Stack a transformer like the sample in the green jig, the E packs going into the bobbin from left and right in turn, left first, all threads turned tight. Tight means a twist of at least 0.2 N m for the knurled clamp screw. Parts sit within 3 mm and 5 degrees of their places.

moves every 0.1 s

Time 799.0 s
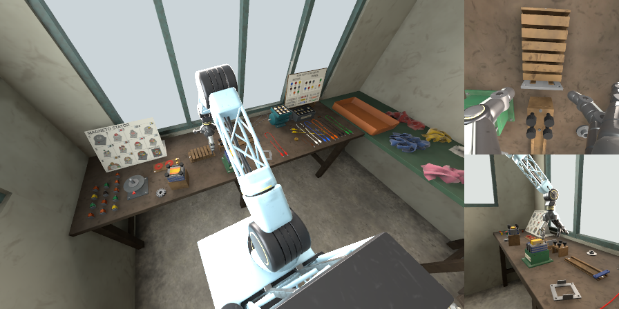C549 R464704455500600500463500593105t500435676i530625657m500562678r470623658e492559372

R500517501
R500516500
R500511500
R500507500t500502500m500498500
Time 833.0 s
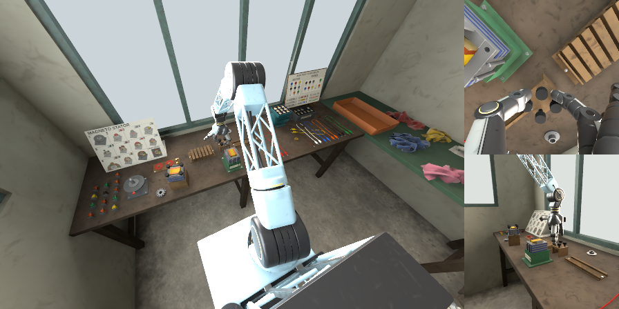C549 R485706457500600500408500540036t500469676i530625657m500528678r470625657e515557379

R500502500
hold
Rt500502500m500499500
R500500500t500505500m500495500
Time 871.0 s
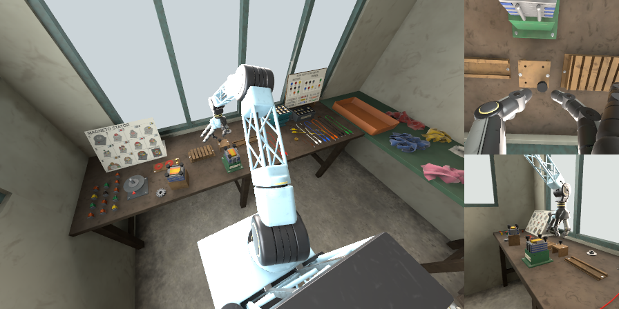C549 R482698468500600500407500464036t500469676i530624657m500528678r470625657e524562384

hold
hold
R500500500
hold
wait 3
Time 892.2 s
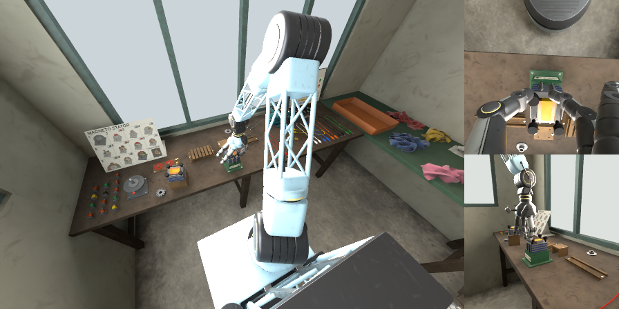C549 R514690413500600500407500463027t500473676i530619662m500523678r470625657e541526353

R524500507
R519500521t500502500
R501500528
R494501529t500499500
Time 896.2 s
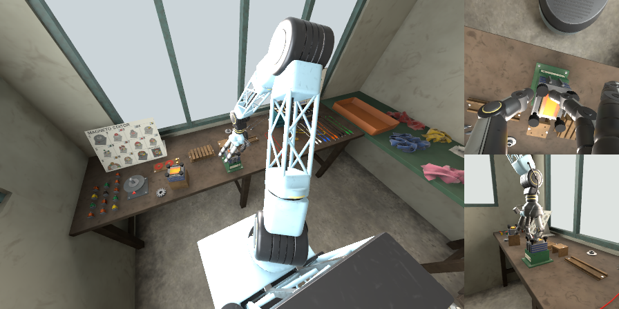C549 R516691420501600500420500440028t500473676i530619662m500524678r470625657e545529357

R502504494500465501500m500501500
R499504499500466500500
R500501500500468500500t500503500m500498500
R501499500500480500500t500506500m500495500
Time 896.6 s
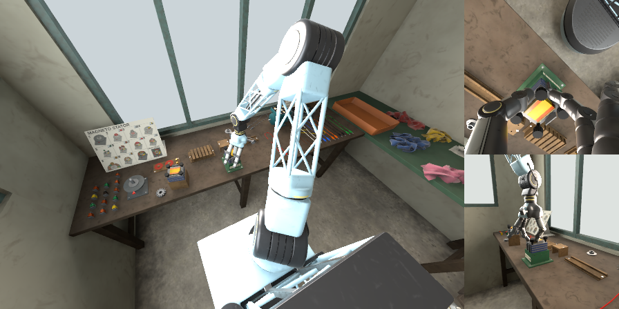C549 R516692419500600500453500412028t500473676i530619662m500524678r470625657e552531357

R500500500500493500500
Rt500506500m500495500
Rt500505498m500494498
Rt500514494i500502498m500480492r500494505
Rt500522490i500499501m500468485r500493506
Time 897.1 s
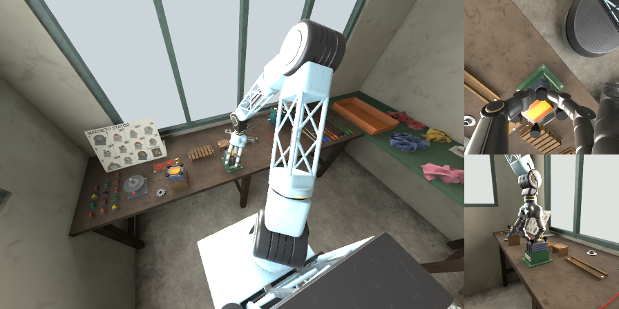C549 R516692419500600500458500409020t500477676i530619662m500520678r470624658e553531358

Rt500524489i500495504m500465482r500493506
Rt500524489i500494504r500492506
R499499500500502500500i500494505r500492506
R499499500500515500500i500494504r500492506
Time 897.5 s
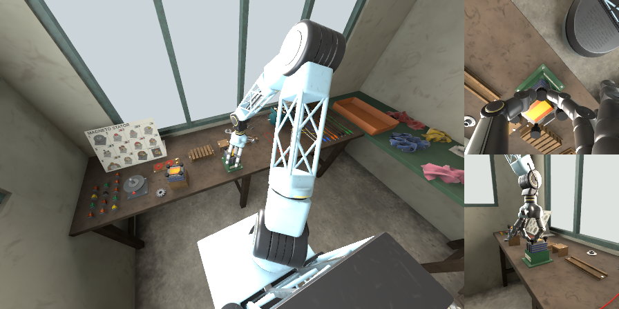C549 R517692419500600500457500410018t500478676i530612667m500519678r470614665e553531358

R499499500500528500500i500492505r500492505
R499499500500535500500r500492505
R499499500500536500500i500494503r500492505
R500499500500536500500i500495502r500492505
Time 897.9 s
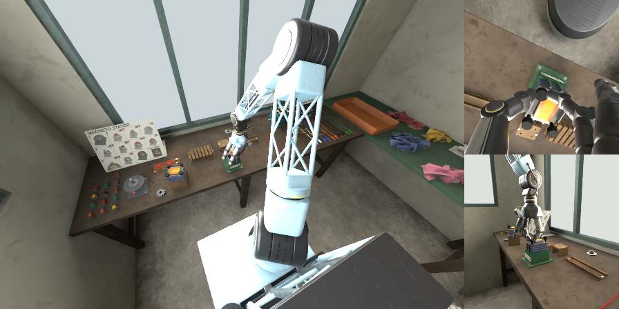C549 R516692419500600500422500437018t500478676i530604672m500520678r470605672e547530357

R500499500501536500500i500496502
R500499500501536499500i500495503r500497502
R500499501500533499500t500518493i500496502m500473488r500499500
R500499501500521500500t500506498i500499500m500490497r500501499
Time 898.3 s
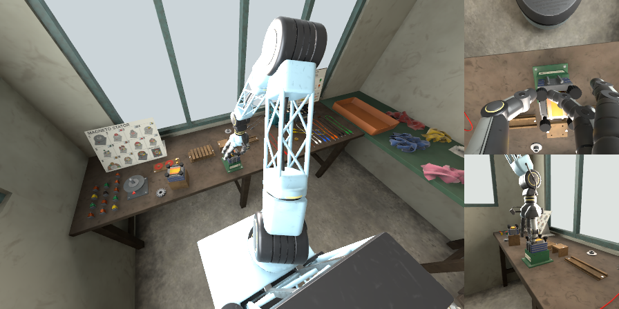C549 R516692419500600500401500484018t500478676i530599675m500520678r470600675e540528356

R500499501500508500500t500499500i500503498m500500501r500502499
Rm500501500r500502499
Rt500499500
Rm500500499
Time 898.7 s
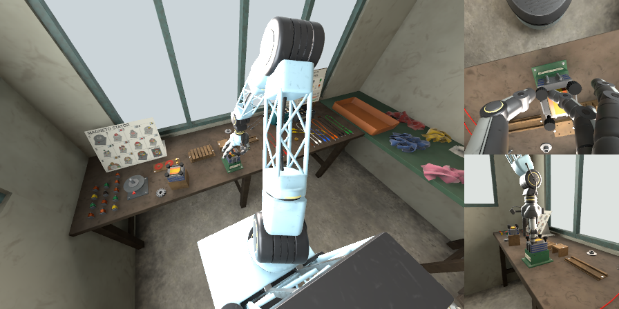C549 R516692419500600500400500491023t500476676i530601673m500522678r470601674e539528356

Rt500498499m500502499
Rt500497499
R500500499500497500500
R500500499500481500500i500506497r500506497
R500500500500463500500t500499501i500514491r500514491
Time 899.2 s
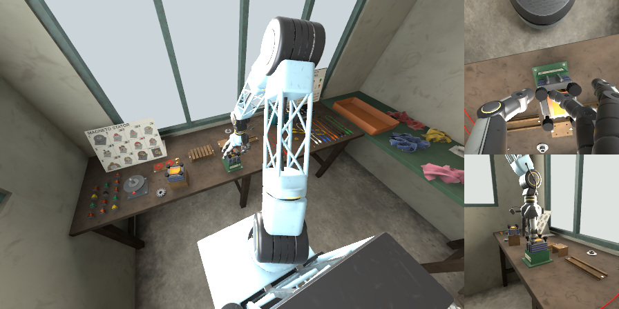C549 R516692419500600500402500480027t500474675i530602673m500524677r470602673e540528356

R501500500500454500500i500516489m500501501r500518488
R501500500500452500500i500515489r500515488
R500500500500453500500i500511492r500511491e520505504
R500500500500456500500t500502500i500508494m500498500r500507494
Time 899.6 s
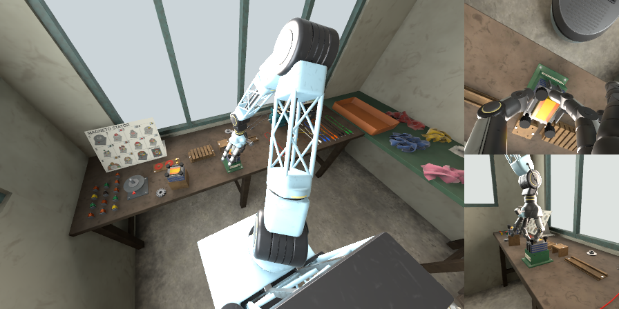C549 R517692419501600500437501422029t500473676i530620660m500525678r470620661e549530357

R499500500500472501500t500505500m500495500
Rt500506500m500494500
R500500500500499500500t500505500m500495500
Rt500501499m500498499
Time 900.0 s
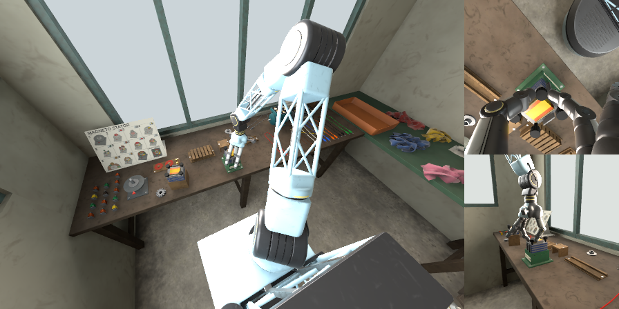C549 R516692419500600500459500409022t500477676i530625657m500521679r470625657e553531358

Rt500509496i500498502m500485494r500497502
Rt500518492i500495505m500473487r500494505
Rt500524490i500491508m500465482r500493506
Ri500491507r500492506
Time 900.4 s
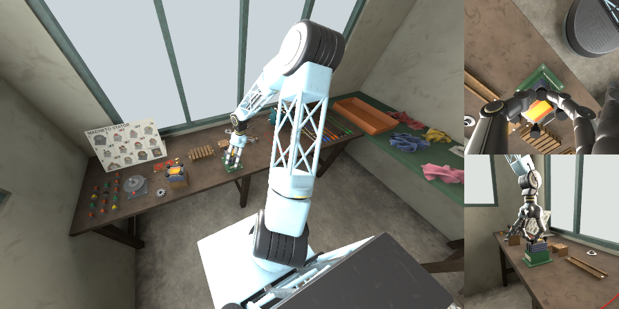C549 R517692419500600500458500409019t500478675i530620661m500520677r470620661e553531358

Ri500492506r500492506
Ri500492506r500492506
Ri500492505r500492505
R499498499i500492505r500492505
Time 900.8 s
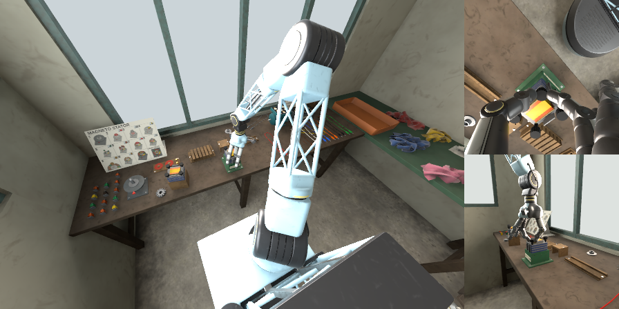C549 R517692419500600500458500409018t500478675i530610669m500520677r470611668e553531358

Ri500495503r500492505
Ri500494503r500492505
Ri500494503r500492504
hold
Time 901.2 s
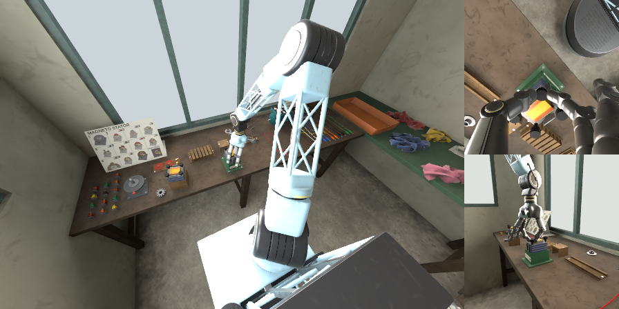C549 R516692419500600500458500409018t500478675i530602673m500519677r470601674e553531358

R499498500500508500500i500495502
R499498500500522500500i500495502r500496502
R500498499500532500500
R500498499500535500500i500497501r500497501
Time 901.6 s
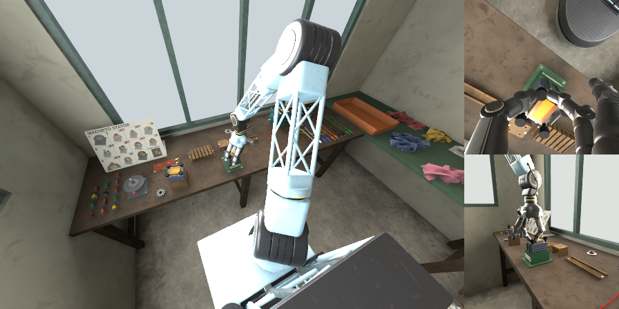C549 R516692419500600500436500423018t500478675i530597675m500519677r470596676e549530357

R500498500500536500500
R500498500500536500500
R500498500500536500500
R500498500500536500500
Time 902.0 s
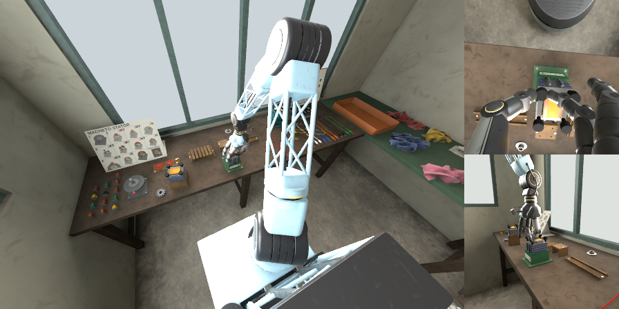C549 R516692419500600500406500466018t500478675i530595676m500519677r470594676e542529356

R500498500500528499500t500511496m500482493
R500498500501514499500t500499500m500499500
Rm500501500
hold
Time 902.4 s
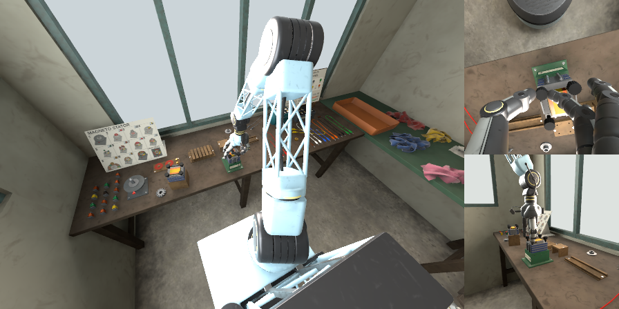C549 R516691419500600500400501491021t500477676i530595676m500521678r470594676e538528355

Rt500500499m500500499
Rt500499499m500500499
Rt500498500m500501500
Rt500498500m500501500
R500500499499490500500
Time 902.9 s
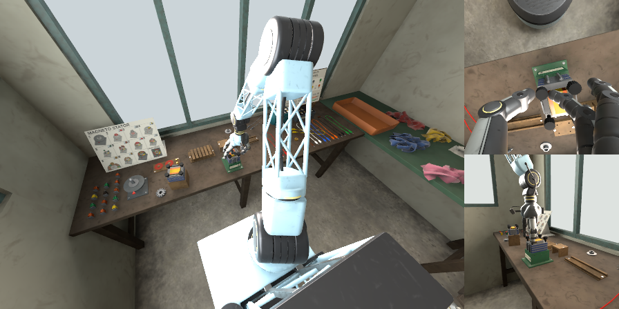C549 R516691419501600500401501489025t500475675i530595676m500523678r470594676e538528355

R500500499499471500500
R501500500500458500500i500511494r500511494
R500500500500453501500i500520489m500501500r500520489
R499500500500452501500t500499500
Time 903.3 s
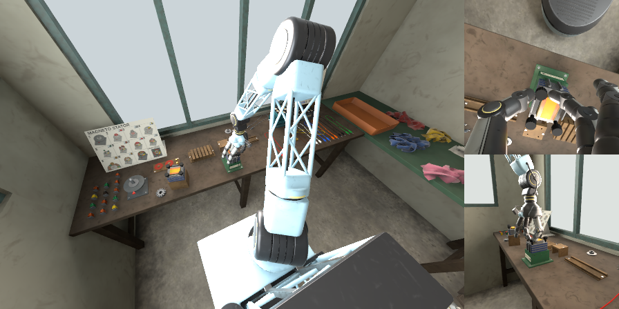C549 R516691419500600500425500434026t500474675i530608669m500523678r470607669e546529357

R500500500500453500500i500515491r500515491
R500500500500463500500t500502500i500514489m500497500r500514489
R500500500500482500500t500504500m500496500
hold
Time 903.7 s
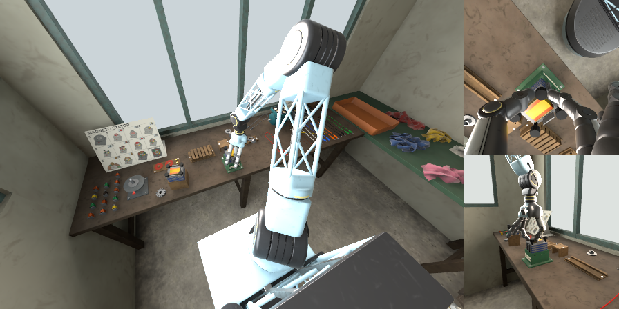C549 R516691419500600500458500409024t500475675i530622659m500522678r470622659e553531358

Rt500504500m500496500
Ri500501500m500495498r500501500
Rt500511496i500495504m500482493r500496503
Rt500520492i500493506m500470486r500493506
Rt500522490i500493506m500467483r500493506
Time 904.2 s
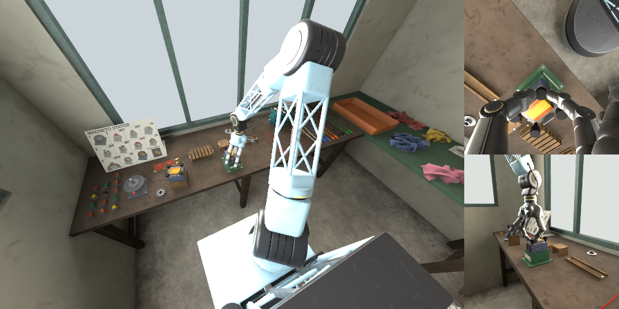C549 R516691419501600500458500409018t500477675i530621660m500519677r470621660e553531358

Rt500523490i500492506m500467483r500492506
Ri500492506r500492506
R500500500500502500500i500492506m500467484r500492506
R500500500500514500500i500492505r500492505
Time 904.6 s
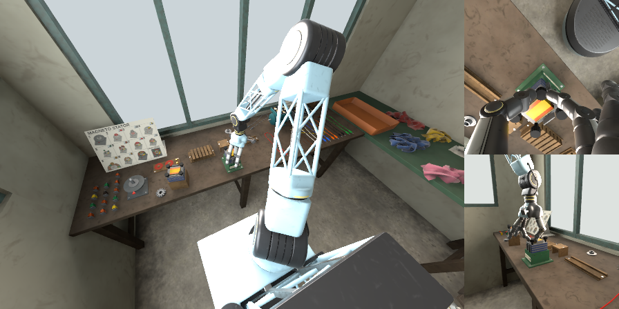C549 R516692419501600500457501410018t500478675i530612667m500519677r470612667e553531358

R500499500500528500500i500492505r500492505
R500499500500535500500i500492505r500492505
R500500500500536500500i500492505r500492505
R500500500500536500500i500492504r500492504
